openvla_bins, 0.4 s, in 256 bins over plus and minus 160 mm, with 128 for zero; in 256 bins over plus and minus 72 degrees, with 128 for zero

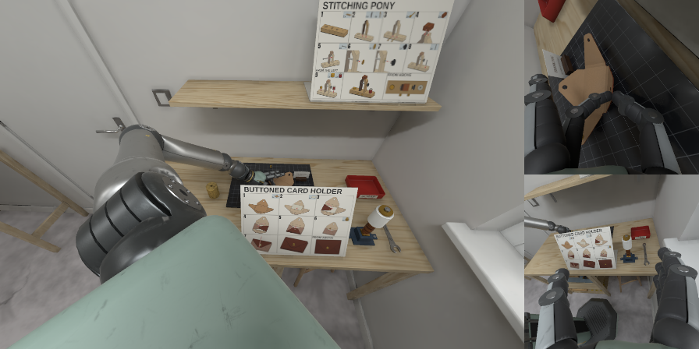R 426 222 196, -17 -33 93, 98 3 19, 126, tips 0 -75 145, 23 74 147, 0 74 147, -23 74 147. L 51 73 895, 70 41 58, -50 87 -2, 0, tips 0 9 144, 23 -92 138, 0 -6 146, -23 -92 138. Base. Head 48 47. Camera 753, 0 -68 -73

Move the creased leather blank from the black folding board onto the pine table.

128 128 128 128 128 128 255 128 128 128 128 128 128 128 128 128 128 128 128 129 127 128 128 128 128 1 128 128 128 128 132 130 128 128 128 128 132 130 128 128 128 128 128
